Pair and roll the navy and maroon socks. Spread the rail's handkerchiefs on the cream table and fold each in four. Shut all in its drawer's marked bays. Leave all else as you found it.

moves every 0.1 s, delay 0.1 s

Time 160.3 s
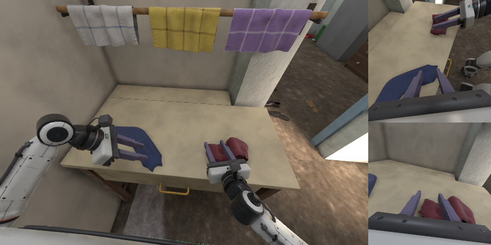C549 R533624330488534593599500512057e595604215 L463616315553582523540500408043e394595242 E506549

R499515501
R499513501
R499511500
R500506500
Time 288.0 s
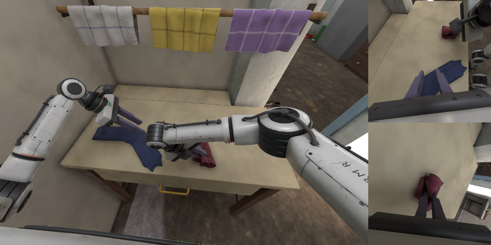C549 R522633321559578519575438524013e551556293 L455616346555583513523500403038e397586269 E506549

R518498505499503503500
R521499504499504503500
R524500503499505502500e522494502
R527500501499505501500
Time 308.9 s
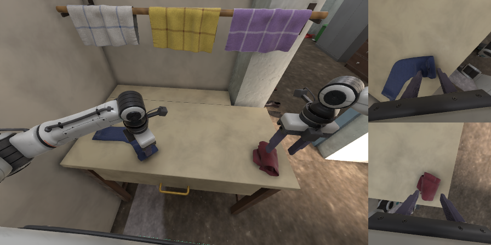C549 R590615314499600500599501489071e631535252 L461625324489599513560517422050e400569287 E506549

L502520500499500499500
L500515501
L498510502
L498504502
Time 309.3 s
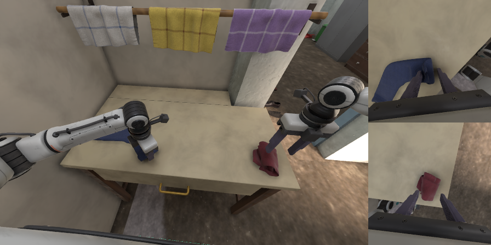C549 R590615314499600500599501489071e631535252 L462634324491599511560514422050e400572286 E506549

hold
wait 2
L500500500
L500502500
L500503500
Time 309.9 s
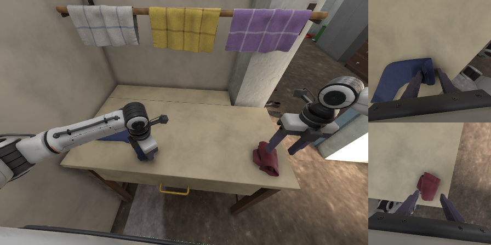C549 R590615314499600500599501489071e631535252 L462635324491599511560514422050e400572285 E506549

L500504500
L500504500
L500503500
L500503500
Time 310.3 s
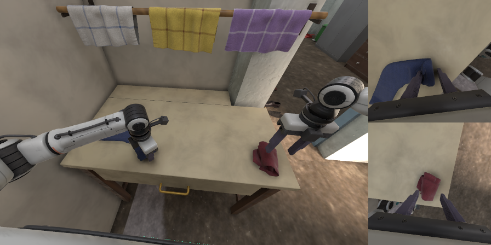C549 R590615314499600500599501489071e631535252 L462637324491599511560515422050e400572285 E506549

L500504500
L500504500
L500500500
hold
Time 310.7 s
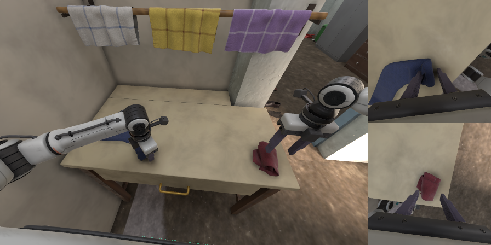C549 R590615314499600500599501489071e631535252 L462637325491599511560514422050e400573285 E506549

hold
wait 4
L500500500500500500487
L499500501
L498500503500500500474
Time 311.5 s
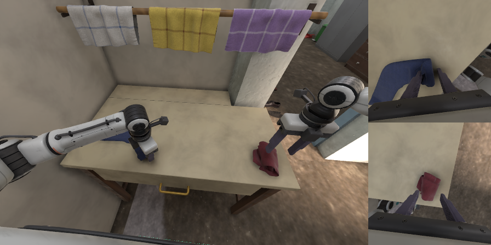C549 R590615314499600500599501489071e631535252 L462637324491599511560514422050e400573285 E506549

L497500504
L497500503500500499483
L497501503
L498501503500500500493
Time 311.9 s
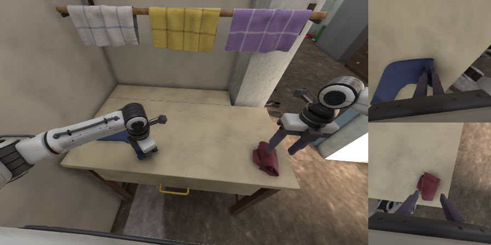C549 R590615314499600500599501489071e631535252 L460637326492599511560514422013e399572285 E506549

L497501504500500501493
L497501503
L498501502
hold
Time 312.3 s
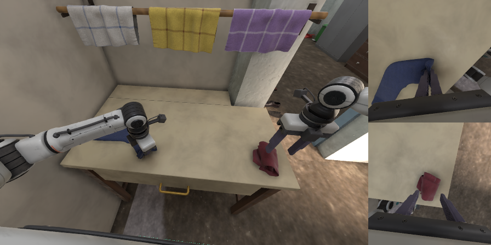C549 R590615314499600500599501489071e631535252 L460637327491599511560514422006e399572285 E506549

hold
hold
L500496501496500497500
L499491501493500494500
L498489502491500492500
